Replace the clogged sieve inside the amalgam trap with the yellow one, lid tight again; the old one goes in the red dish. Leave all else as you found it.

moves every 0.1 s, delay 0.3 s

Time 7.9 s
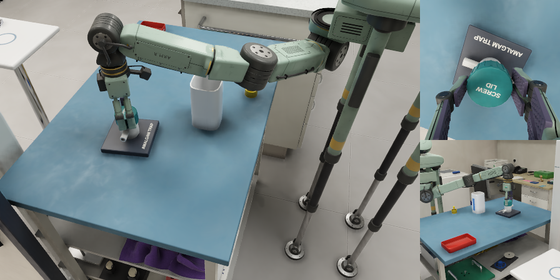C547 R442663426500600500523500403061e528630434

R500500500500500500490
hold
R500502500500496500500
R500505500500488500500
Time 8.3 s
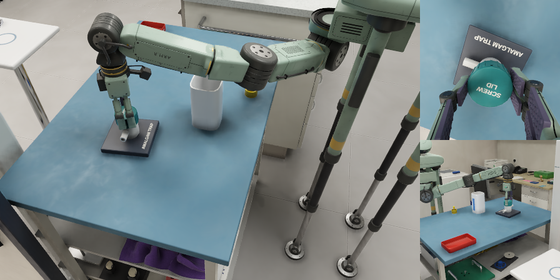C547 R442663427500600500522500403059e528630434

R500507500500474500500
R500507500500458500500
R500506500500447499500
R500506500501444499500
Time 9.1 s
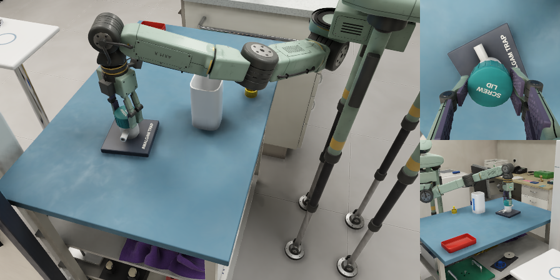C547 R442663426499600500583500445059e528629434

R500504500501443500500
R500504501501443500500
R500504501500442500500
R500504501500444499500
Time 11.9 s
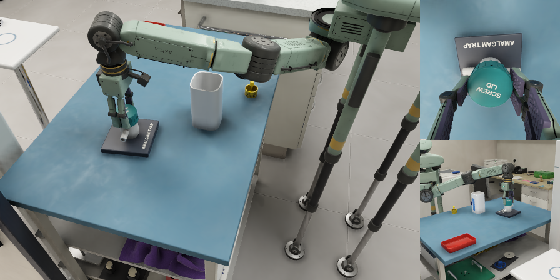C547 R442662427500600500480500402060e529625435

R500500499500503500500
R500500500500523500500
R500500500500544500500
R500500500500555500500
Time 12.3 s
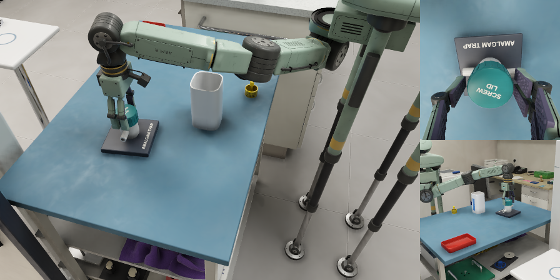C547 R442663427500600500480500402073e529625435

R500500500500557500500
R500500500500557500500
R500500500500558500500
R500500500500558500500
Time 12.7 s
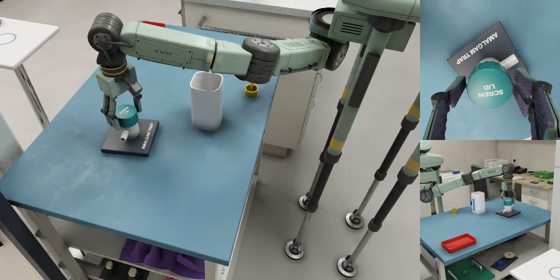C547 R442663426500600500433500426073e529625435

R500500500500557500500
R500500500500557500500
R500500500500557500500
R500500500500556500500
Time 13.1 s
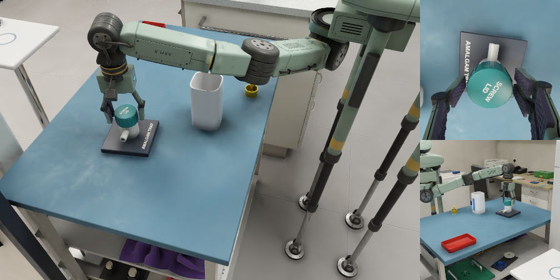C547 R442663426500600500401500511073e529626435

R500500500500556500500
R500499500500558500500
R500499500500557500500
R500500500500557501500
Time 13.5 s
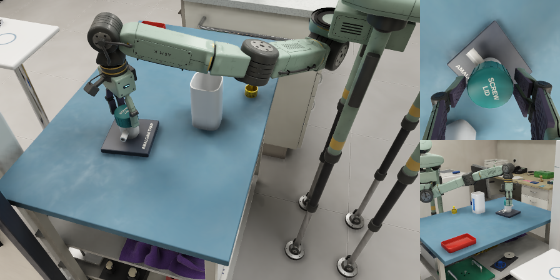C547 R442663426500600500441500581073e528627435

R500500500501557500500
R500500500500558500500
R499500501500557500500
R500500500500556500500
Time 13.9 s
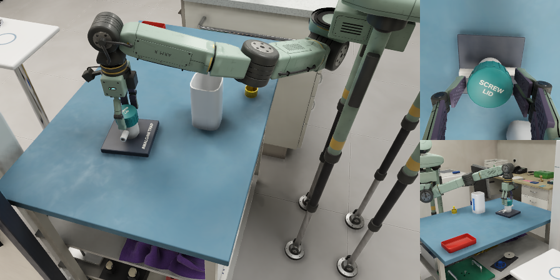C547 R442663427500600500521500598073e528628434

R500500500500557500500
R500500500500556500500
R500500500500558500500
R500500500501558500500
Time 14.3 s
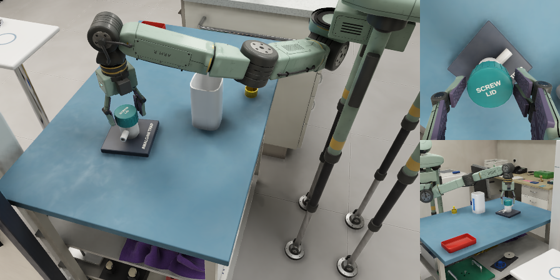C547 R442663427500600500581500558073e528628434

R500500500501556500500
R500500500500557500500
R500500500500557500500
R500499500500558500500
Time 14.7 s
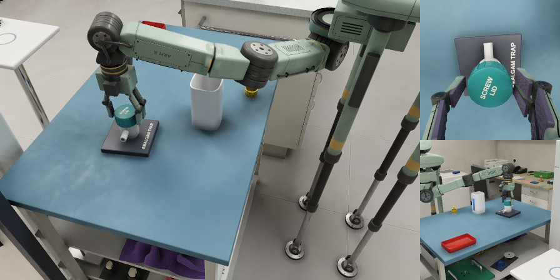C547 R442662427500600500598500479073e528629434

R500499500500553501500
R500500500500534501500
R500500500500513500500
hold
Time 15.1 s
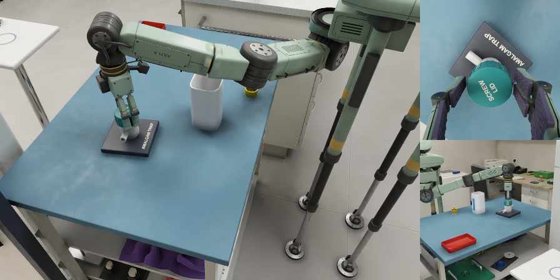C547 R442662427500600500542500409073e528629435

hold
R500500500500500500460
R500500500500500500460
R500500500500500500460
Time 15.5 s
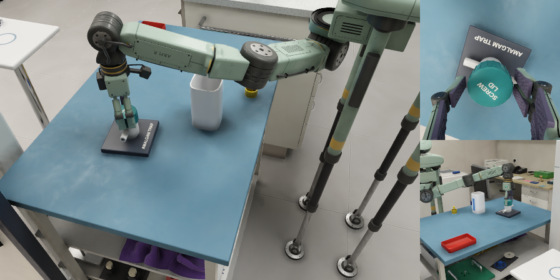C547 R442662427500600500522500402073e528629434

R500500500500500500460
R500500500500500500460
R500500500500500500490
R500500500500500500490
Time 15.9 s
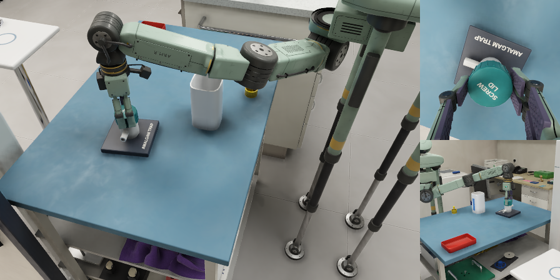C547 R442662427500600500522500402060e528629434

R500500500500500500490
R500500500500496500500
R500500500500476500500
R500500500500455500500
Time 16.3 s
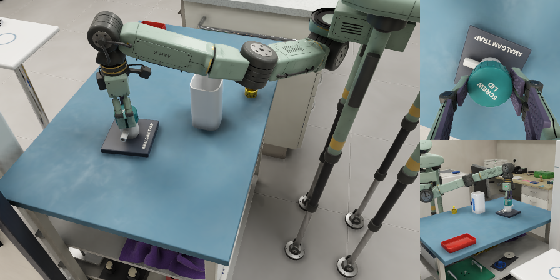C547 R442662427500600500522500402059e528629434

R500501500500446500500
R500501500500444499500
R500501500500442499500
R500501500500443500500
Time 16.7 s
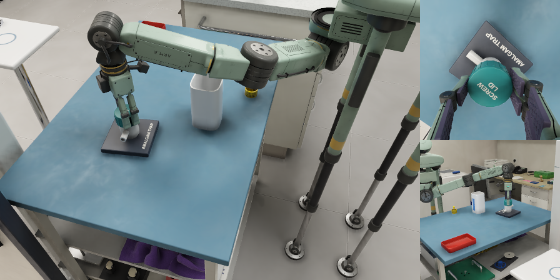C547 R442662427500600500561500420059e528629434

R500502500500442499500
R500502500500442499500
R500502500500443499500
R500502500500442499500e499503501
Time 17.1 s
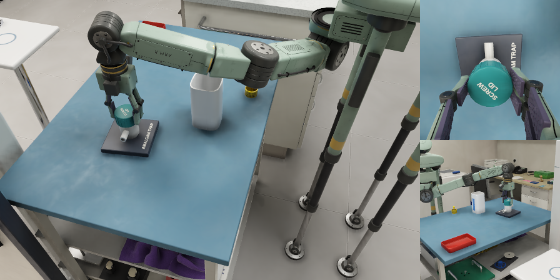C547 R442662426499600500600501491059e528628434

R500502500500442499500
R500502500500442499500
R500502500501443499500
R499502500501443500500
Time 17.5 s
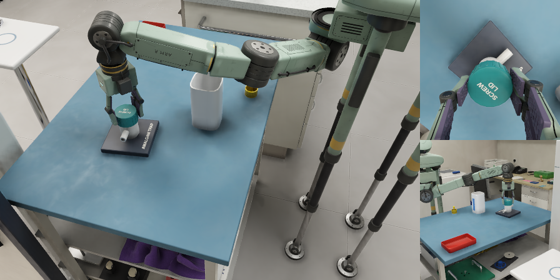C547 R442662426499600500573501569059e528628434

R499502500501443500500
R499502500501443500500
R499502500501443500500
R499502500501442500500
